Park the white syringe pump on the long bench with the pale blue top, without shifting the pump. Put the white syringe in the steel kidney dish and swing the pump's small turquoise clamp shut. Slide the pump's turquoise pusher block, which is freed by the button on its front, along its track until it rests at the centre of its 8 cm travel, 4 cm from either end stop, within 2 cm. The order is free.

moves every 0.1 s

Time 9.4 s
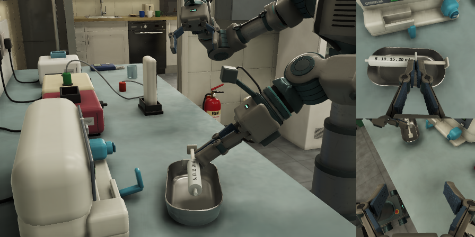C519 R510527481495568427403513519096e539537580 L512562393423564502502500600003e612513341

L501506500
L501514498500501500500e499503501
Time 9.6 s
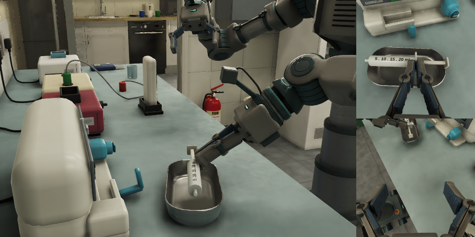C519 R510527481495568427403513519096e539537580 L512563393423564502502500600003e612514341

L500519498e498504501
L500520499
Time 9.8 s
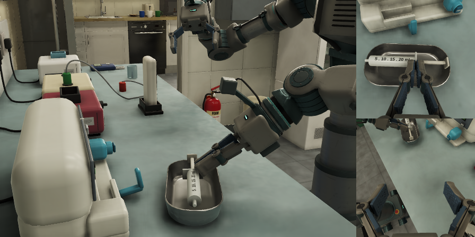C519 R510527481495568427403513519096e539537580 L511568392423564503503500600003e612514341

L501516501
L502510501500500500512
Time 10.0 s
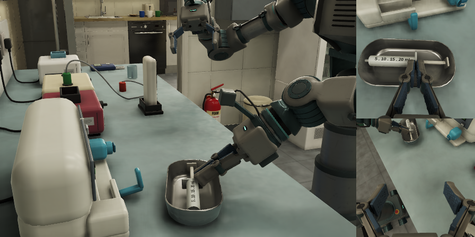C519 R510527481495568427403513519096e539537580 L511572392423564502503500600003e612516342

L501504501
hold
